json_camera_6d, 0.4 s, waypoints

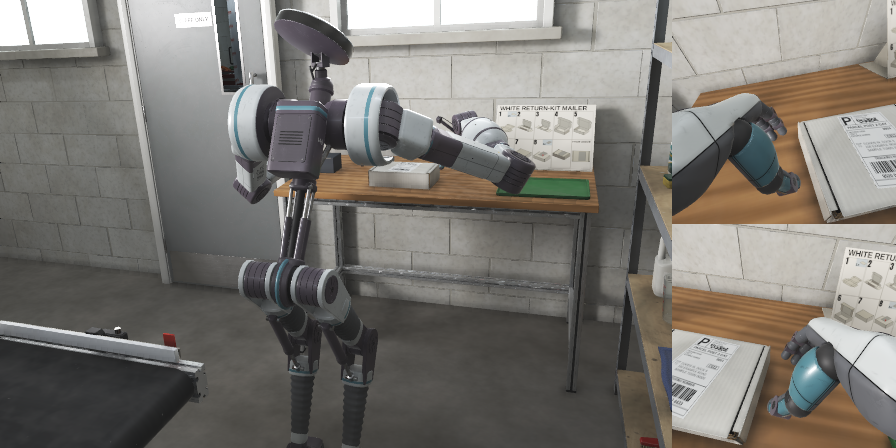R 458 -257 2518, -32 80 51, 47 -33 82, 74, tips 21 11 153, 30 105 155, 6 105 154. L 124 -284 2658, 46 87 19, -28 34 -90, 74, tips 21 -11 153, 30 -105 155, 6 -106 154. Base. Camera 1519, -5 -94 -33
{"right": {"position": [0.458, -0.257, 2.518], "rotation": [-0.820, -0.502, 0.274, 0.474, -0.328, 0.817], "gripper": 0.074, "thumb": [0.021, 0.011, 0.153], "index": [0.030, 0.105, 0.155], "middle": [0.006, 0.105, 0.154]}, "left": {"position": [0.124, -0.284, 2.658], "rotation": [0.844, -0.359, -0.398, -0.279, 0.340, -0.898], "gripper": 0.074, "thumb": [0.021, -0.011, 0.153], "index": [0.030, -0.105, 0.155], "middle": [0.006, -0.106, 0.154]}, "base": [0.000, 0.000, 0.000]}

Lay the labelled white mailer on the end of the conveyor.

{"right": {"position": [0.434, -0.209, 2.541], "rotation": [-0.821, -0.501, 0.274, 0.473, -0.327, 0.818], "gripper": 0.074, "thumb": [0.021, 0.011, 0.153], "index": [0.030, 0.105, 0.155], "middle": [0.006, 0.105, 0.154]}, "left": {"position": [0.148, -0.231, 2.656], "rotation": [0.846, -0.366, -0.389, -0.272, 0.332, -0.903], "gripper": 0.074, "thumb": [0.021, -0.011, 0.153], "index": [0.030, -0.105, 0.155], "middle": [0.006, -0.106, 0.154]}, "base": [0.000, 0.000, 0.000]}
